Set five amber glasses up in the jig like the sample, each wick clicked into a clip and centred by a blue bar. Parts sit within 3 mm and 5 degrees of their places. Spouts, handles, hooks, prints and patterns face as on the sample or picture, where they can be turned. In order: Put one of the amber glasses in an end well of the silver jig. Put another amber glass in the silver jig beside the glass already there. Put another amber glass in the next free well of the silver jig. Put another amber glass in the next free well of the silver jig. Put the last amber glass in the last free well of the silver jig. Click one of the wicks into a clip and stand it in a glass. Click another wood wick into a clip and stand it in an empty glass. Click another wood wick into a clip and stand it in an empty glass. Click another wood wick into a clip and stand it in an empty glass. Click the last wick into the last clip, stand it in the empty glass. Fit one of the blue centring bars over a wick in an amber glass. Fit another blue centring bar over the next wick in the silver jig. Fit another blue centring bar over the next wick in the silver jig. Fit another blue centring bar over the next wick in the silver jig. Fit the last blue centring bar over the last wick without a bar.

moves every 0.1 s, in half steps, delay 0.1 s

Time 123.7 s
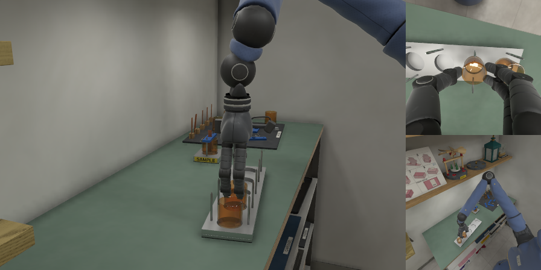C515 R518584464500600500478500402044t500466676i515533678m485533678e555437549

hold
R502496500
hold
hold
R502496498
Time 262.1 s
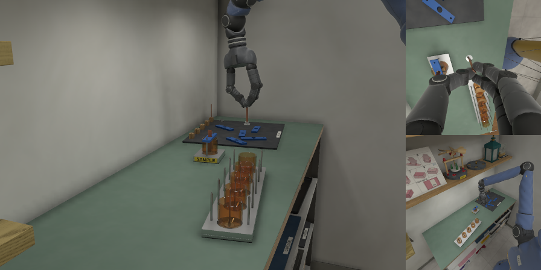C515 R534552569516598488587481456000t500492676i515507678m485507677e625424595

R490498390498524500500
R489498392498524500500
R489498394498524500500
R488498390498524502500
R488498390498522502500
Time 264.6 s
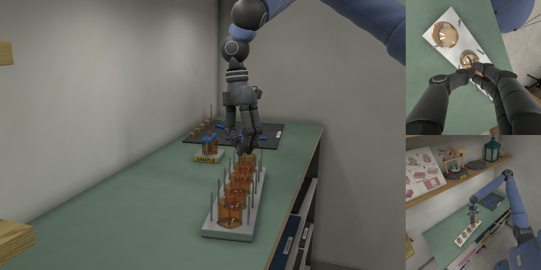C515 R525573504508598482557481420000t500492676i515507678m485507677e589447596

R504514502500504504500
R502520502499504506500
R502518500
R502516500500502502500
R502510498
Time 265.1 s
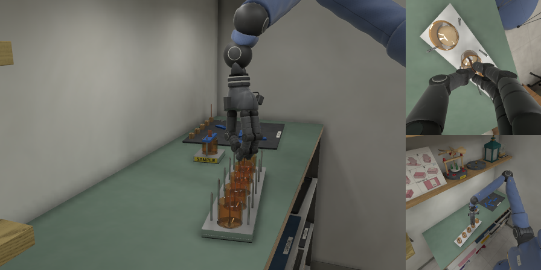C515 R525577505505598482555482419000t500492676i515507678m485507677e589450598

R504504498
Ri500500501
Ri500500501
R502500498t500499500i500501500m500501500
Rt500497500i500502499m500502500
Rt500496500i500504499m500504500
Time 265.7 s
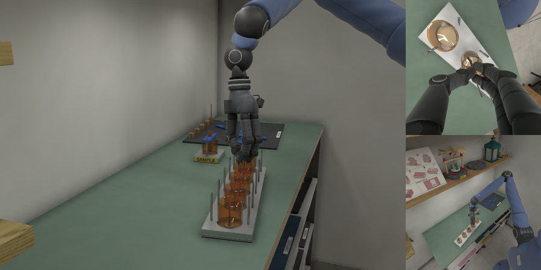C515 R525579505504598481555482418000t500493676i515507678m485507677e589451598

Rt500495500i500504500m500504500
hold
Rt500497501i500502501
Rm500502501
hold
Ri500501500
Rt500499500
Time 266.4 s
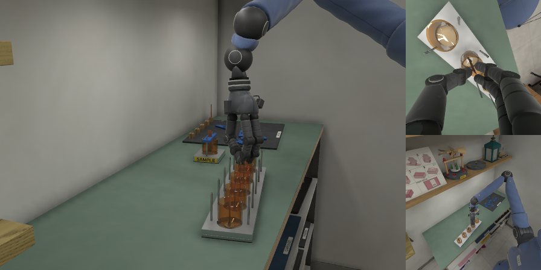C515 R525579505504598481555482418004t500486676i515513678m485513678e588451598

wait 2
R502486500
R502472500
R503448506500500502500
R502436520t500496500i500504500m500504500e544464503
R502452557502502504500e562458507
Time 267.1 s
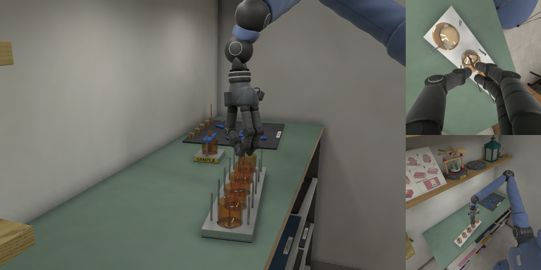C515 R525572506504598481555482418005t500485676i515513678m485513678e592449599

R500480593503502506500e572474520
R498494610505502509500
R498498614505502509500m500501500
R498498612505502509500
R498498610505502509500
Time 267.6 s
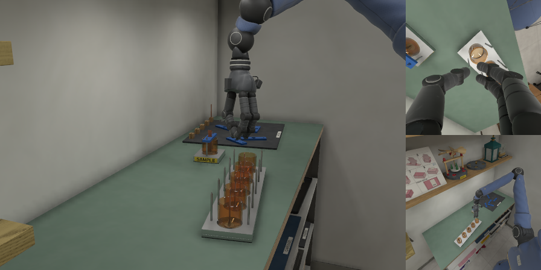C515 R524568532497599483555488417012t500482676i515517678m485517678e611442604

R498496610507504509500e559482508
R498496610507504509500e554482504
R498496612507502509500e552488506
R498498612505502509500e548494507
R498498612505502509500
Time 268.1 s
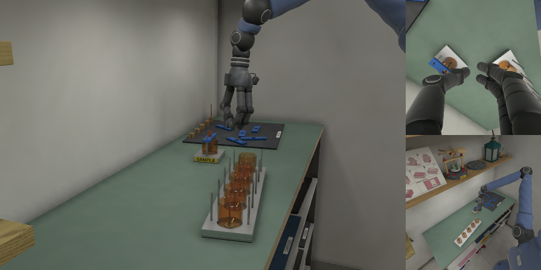C515 R523567563489599488554495416013t500481676i515517678m485517678e628439607

R500496611507504509500
R498496608507504509500
R498496608505502509500
R498498610505502509500
R498498610507504509500
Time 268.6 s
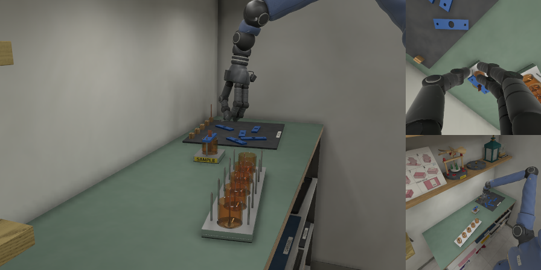C515 R522567593482598492552502414013t500481676i515517678m485517678e640437609

R496498610507504511500
R496496608505502511500
R498496608505502509500
R498496612507504509500
R496498610507504509500
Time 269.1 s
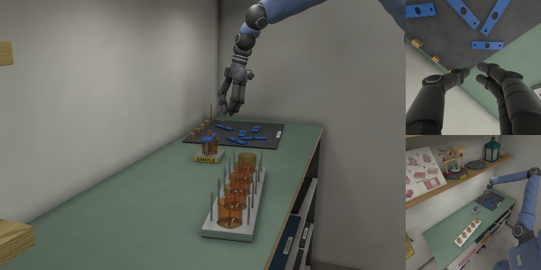C515 R521568624474596496549510413013t500481676i515517678m485517678e646439611

R496498610507502509500
R496498608505502509500
R496496610505504509500
R496496610507504509500
R496498608507502509500
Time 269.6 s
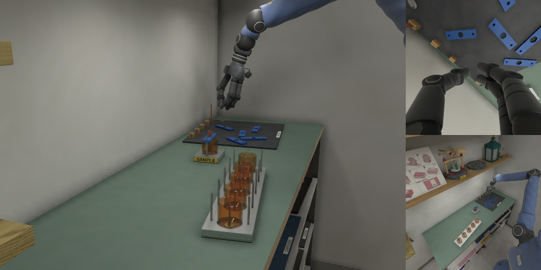C515 R520568655467594501546517413013t500481676i515517678m485517678e647444614

R496498608507502511500
R496498608507504511500
R497498606505504509500
R495498606505504509500
R489500603507504509500
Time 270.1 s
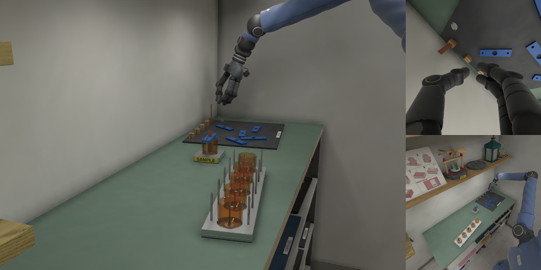C515 R519568685460591505543524413013t500481676i515517678m485517678e645451618

R482504593507502509500
R470510569
R459514542504502502500
R464512518
R477506506
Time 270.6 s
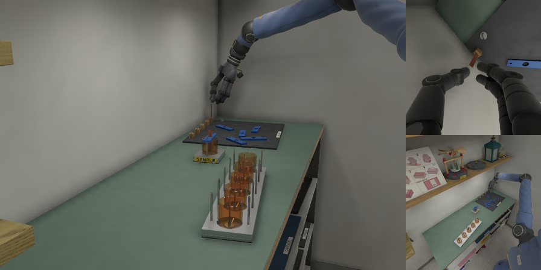C515 R511571704456589509540529413013t500481676i515517678m485517678e634461621

hold
R498498498
hold
hold
hold
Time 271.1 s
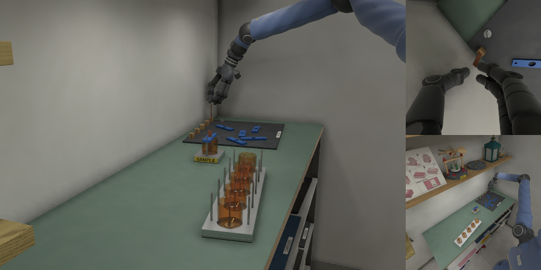C515 R510571705456589510540529413013t500481676i515517678m485517678e632463622

hold
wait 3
R500496496
R498496496
hold
hold
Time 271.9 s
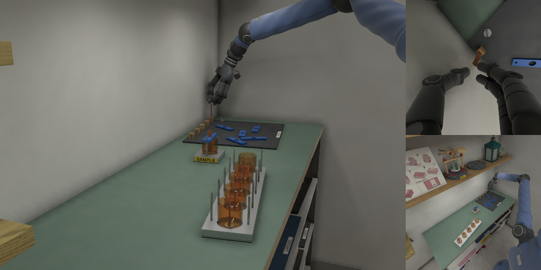C515 R509571705456589510540529413013t500481676i515517678m485517678e631463622

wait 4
R498504500
R494512501500498500500
R494522501
R496526500
R500520500
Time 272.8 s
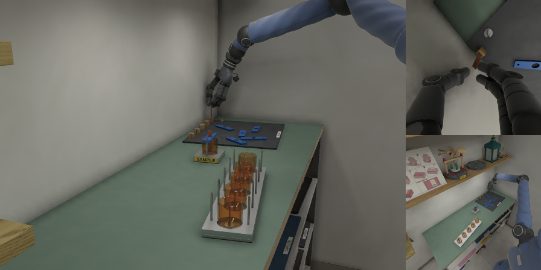C515 R508575705456589509541529413013t500481676i515517678m485517678e630465622

R502512498
R502504498
hold
R500498498
Rt500504500i500495500m500494500
hold
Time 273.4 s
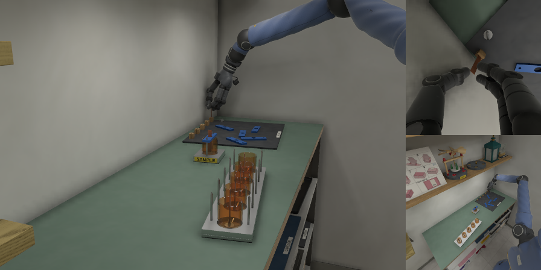C515 R508578705456589509541529413013t500481676i515517678m485517678e629467623

Rt500504500i500495500m500494500
Rt500504500i500495500m500494500
Rt500504500i500495500m500495500
Rt500504500
Rt500501499i500498499m500498499
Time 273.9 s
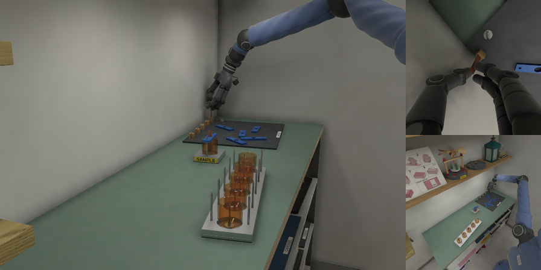C515 R508578705456589509541529413000t500487677i515511679m485508679e629467623

Rt500502499
Rt500501499i500497498m500499499
hold
hold
R500484498
R502472498
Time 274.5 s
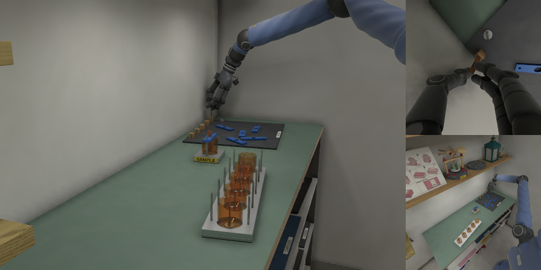C515 R508579705456589509541529413000t500488676i515511678m485506677e629467623

R504456496
R511448495t500502499
R529460495
R543480493498504498500t500501500
R537494496491514491500
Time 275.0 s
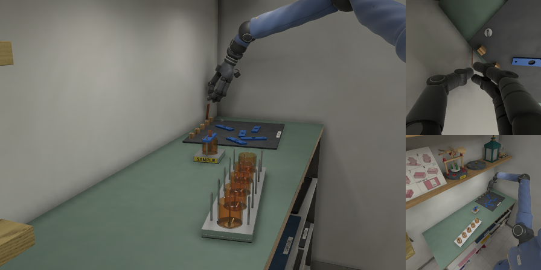C515 R510569705456589510541529413000t500490675i515508677m485506677e633462621

R522498500485524486500
R512504503482528482500i500499500m500499500
R511502507480528482500
R511500507480528484500
R513500507479530486500t500501500
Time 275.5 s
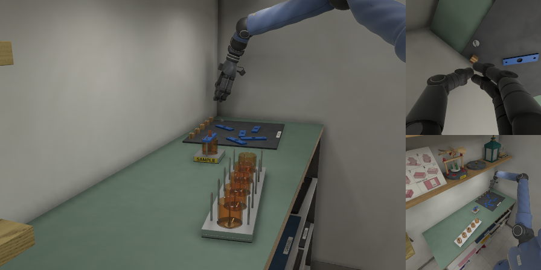C515 R517569705466594506527516405000t500490676i515507677m485506677e626461620

R513500509477530487500
R513502509475528487500
R513504509477528489500i500499500m500499500
R513504507479528492500
R513500505481522494500
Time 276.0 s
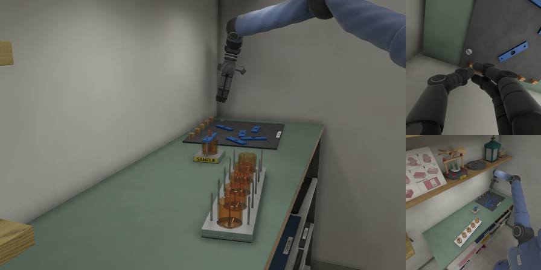C515 R521571708478597492498491400000t500490676i515507677m485506678e609470618

R510498503486516497500
R506498501494508497500
hold
hold
hold
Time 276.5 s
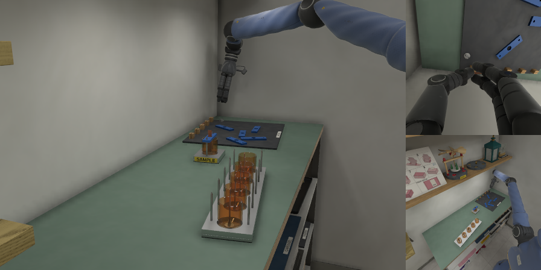C515 R522572710480597484485481403000t500490676i515506677m485505678e602477617

hold
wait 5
R505496494
hold
hold
hold
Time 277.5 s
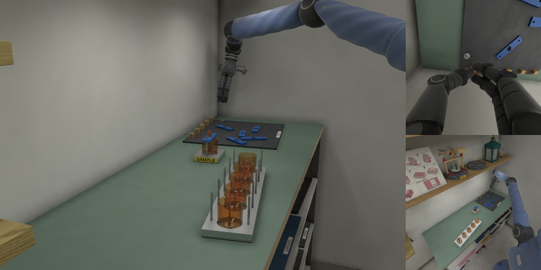C515 R523571709480597484485481403000t500490676i515506677m485505678e602476618

hold
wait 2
R497500490498500502500t500498500i500503501m500503500
R490504483496500504500t500484502i500518502m500518502
R482506476495500506500t500474501i500533501m500534501
R481508472495500508500t500471500i500528500m500527500
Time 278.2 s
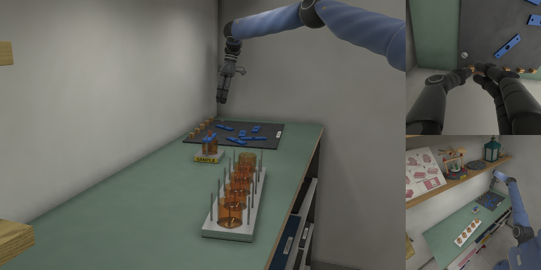C515 R521573707479596482486479403012t500481677i515516679m485515679e602477618

R479508470495500510500t500477499i500522499m500521499
R479508472495500510500i500513499m500513499
R481508472493500507500
R479508470493500507500i500503500
R479510470493500507500m500502500
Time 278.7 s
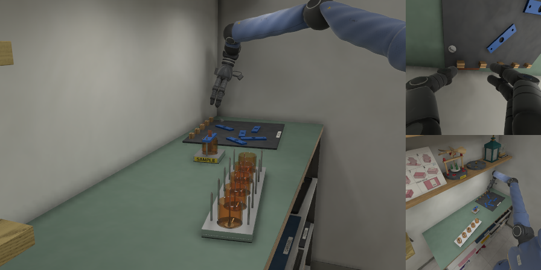C515 R514576700472593477488473405069t500453676i515545678m485544678e607478620

R481508472495502508500
R479508472495502508500
R479508470493500507500
R479510470493500507500
R479510472495500510500
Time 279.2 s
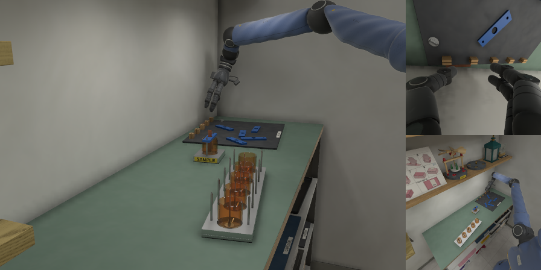C515 R508579693466590472489467406070t500453676i515545678m485545678e611482623

R481508472495500510500
R481506470493500507500
R479508470493500507500
R479510470495500508500
R479508472495500508500
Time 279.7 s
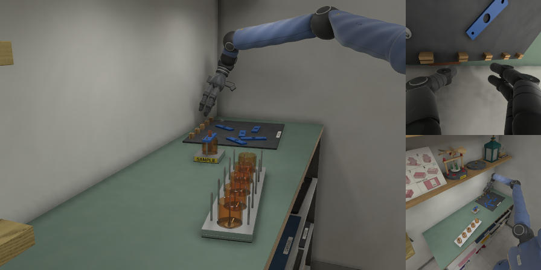C515 R502582686460586468491462408070t500453676i515545678m485545678e616487625

R481506474495500508500
R484506478495500508500
R490504485
R495500489498500502500
hold
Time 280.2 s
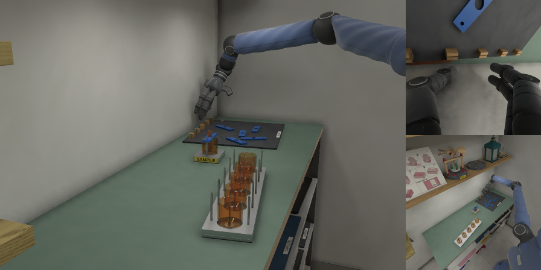C515 R497584680455582465493458410070t500453676i515545678m485545678e619492627

hold
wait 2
R502504500
R502512502
R500516502
R500516502
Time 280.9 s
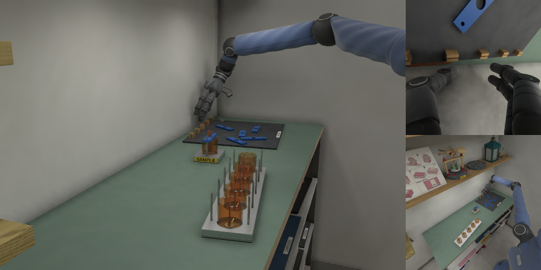C515 R497586680455582464494457410070t500453676i515545678m485545678e618493627

R500514500
R500510498
R500506498
R502504498
R502506498
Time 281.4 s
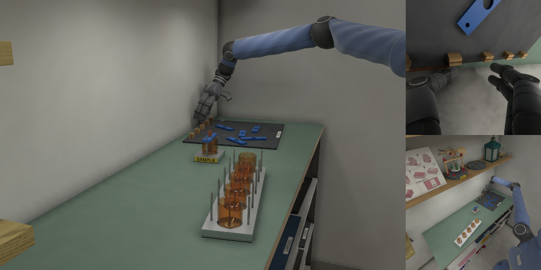C515 R496590681455582464494457410070t500453676i515545678m485545678e617495628

R502506498
R500506498
R500508496
Rt500497501
hold
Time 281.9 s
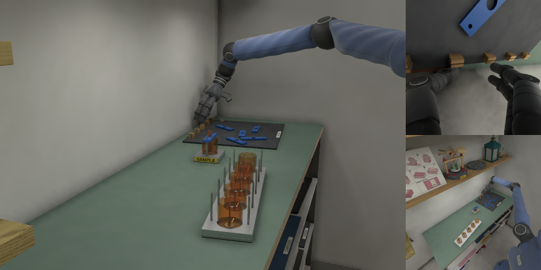C515 R496591681455582465494458409067t500456676i515545678m485545678e617496628

hold
Rt500495501
Rt500494501
hold
Rt500493502
hold
R500504496t500492502
R500496496t500492501
R503486494t500491501
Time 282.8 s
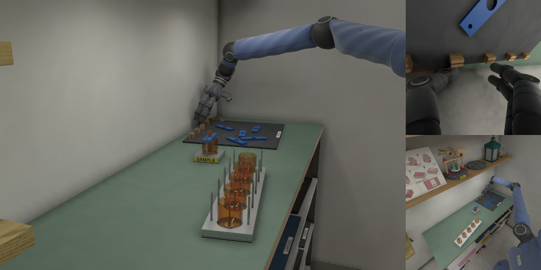C515 R496591681455582466494459409068t500455677i515545678m485545678e617496628

R505474494
R511462495t500496500
R525454493t500503499
R537452490t500505499
R545460491500504500500t500505499
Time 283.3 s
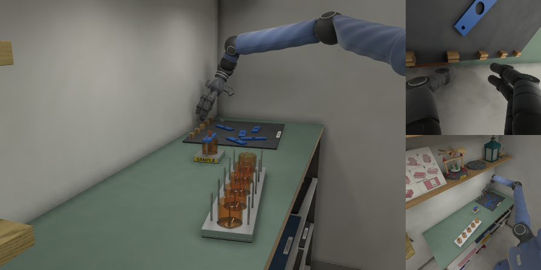C515 R500583680455582465493458410074t500449677i515545678m485545678e621491628

R541474490500510496500
R531484493503520490500
R519490494506528485500e522504504
R515494494506534483500
R513496491506534483500
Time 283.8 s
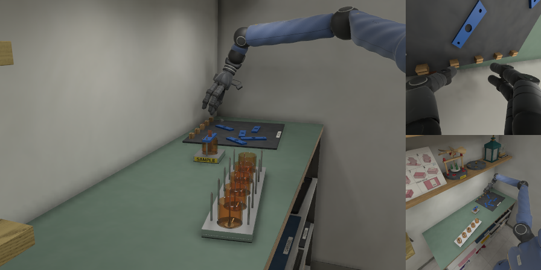C515 R507578679455586474478461411070t500452676i515545678m485545678e635487630

R515494494504534482500
R515494496504534482500
R513496495502534482500
R513500493500534480500
R513498493500534480500
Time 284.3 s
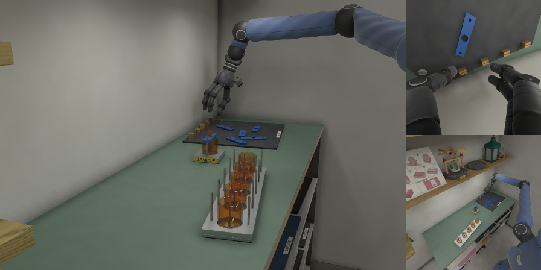C515 R511578679465593491442471424070t500452676i515545678m485545678e639485630

R513498495500534482500
R514496498498534482500
R514498498496534481500
R513498495494534483500
R513498495494534483500
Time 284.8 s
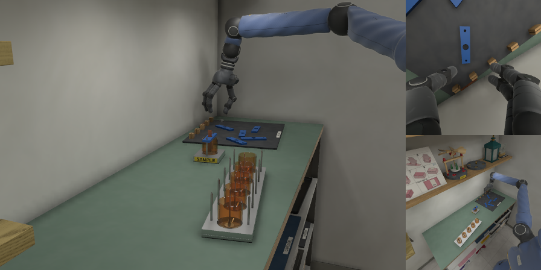C515 R515579678479598497417481447070t500452676i515545678m485545678e632483629

R516498498494534483500
R515498496492534483500
R512498497490534485500
R512498497491530487500
R512498497491528487500e439502483
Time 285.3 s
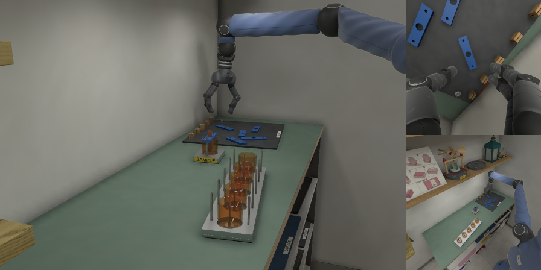C515 R519579678492599494403491478070t500452676i515545678m485545678e622484627

R512496499491528487500e436490477
R514498498489530489500e436490477
R514500498487530491500e438492475
R514498498487530491500e434496475
R514498498487532491500e434500475
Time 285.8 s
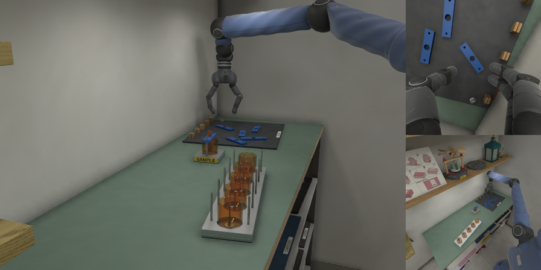C515 R522579678500599485400500505070t500452676i515545678m485545678e611480622

R516498498487532491500e438508477
R516498498489526493500e446516482
R512498497490518497500e457516485
hold
hold
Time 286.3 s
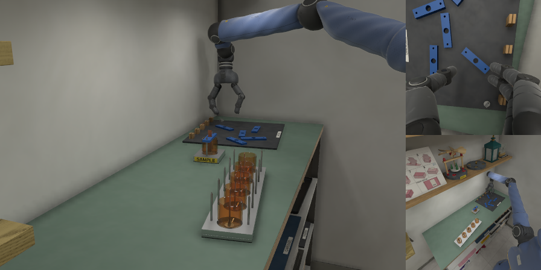C515 R525580678501597475404508528070t500452676i515545678m485545678e601478618

R505498494500500500500
R505498494
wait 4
R505498494
hold
hold
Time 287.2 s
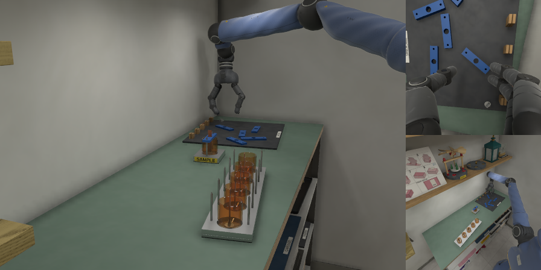C515 R525580678501597474404508528070t500452676i515545678m485545678e601479618

hold
hold
hold
Re481508494
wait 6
Rt500496501i500504501m500504501
Rt500478502i500522501m500523501
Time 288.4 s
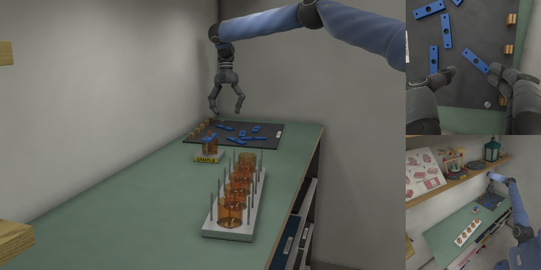C515 R525580677501597474404508528070t500452676i515545678m485545678e601478618

Rt500452494i500541496m500541496
Rt500440482i500557486m500557486
Rt500453479i500550482m500546484
Ri500532485m500532485
Rt500490493i500515491m500516491
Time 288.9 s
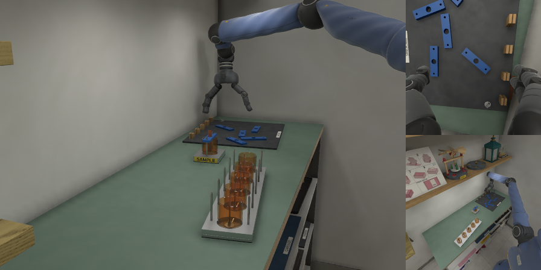C515 R525580678501597474404508528152t500391664i515604669m485603669e601478618

hold
hold
hold
R504506496
R502516498e479514494
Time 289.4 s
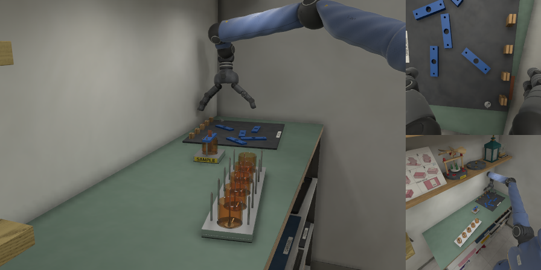C515 R525580678501597474404508528152t500381657i515618661m485618661e601478618

R500530498e477514493
R498536498e478520496
R498540500e480524498
R500538500e478522498
R500528498e480520498
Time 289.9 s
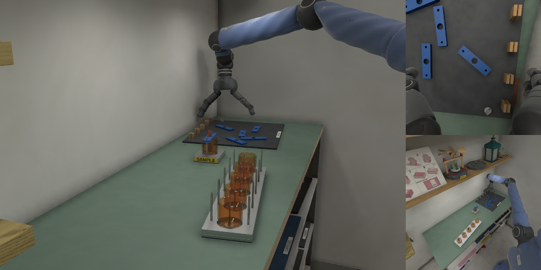C515 R524588678501597474404509528152t500381657i515618661m485618660e600479617

R500516498e484520498
R502504498e486518498
hold
hold
R502498496
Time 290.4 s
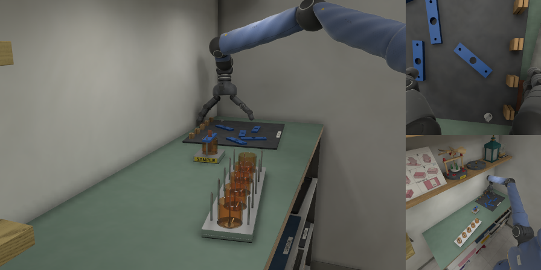C515 R524593678501597474404508528152t500381657i515618661m485618660e600479617

hold
hold
hold
R502500498
R502504500
R502508500
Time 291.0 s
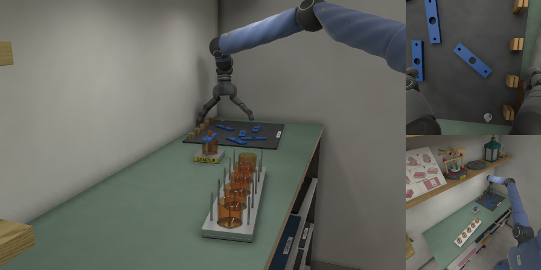C515 R524593679501597474404508528152t500381657i515618661m485618660e600480618

R502508500
R502506500
R502504498
R504504496
R504502496
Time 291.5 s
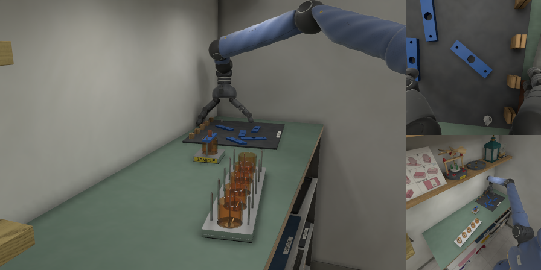C515 R523596679501597474404508528152t500381657i515618661m485618660e599482618

hold
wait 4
R502500496
R502502496
hold
R504500498
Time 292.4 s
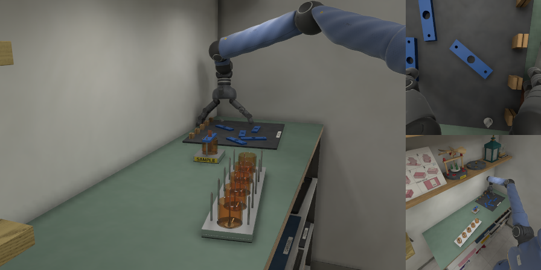C515 R523597679501597474404508528152t500381657i515618661m485619660e599483618

hold
hold
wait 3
R503500494m500499500
R503500492
R502500486
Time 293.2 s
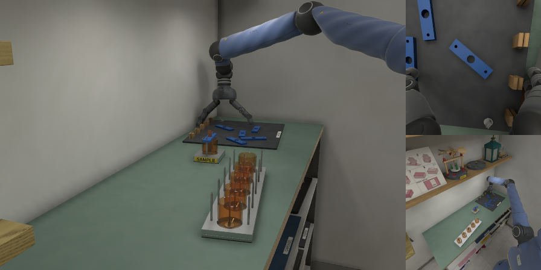C515 R523598679501597475404508528152t500381657i515618661m485619660e599483618

R498498480
R497498475500500498500
R499498476
R499498476
R499498476
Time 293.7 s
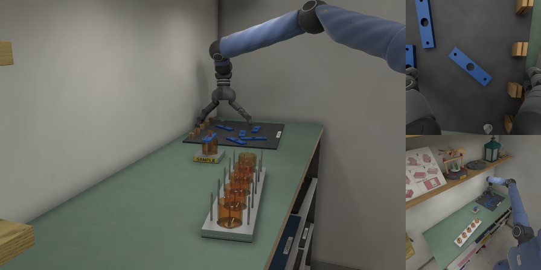C515 R522598675500597475404508528152t500381657i515618661m485618660e602482619

R497498475
R497498475
R499498476
R499498476m500501499
R496498477
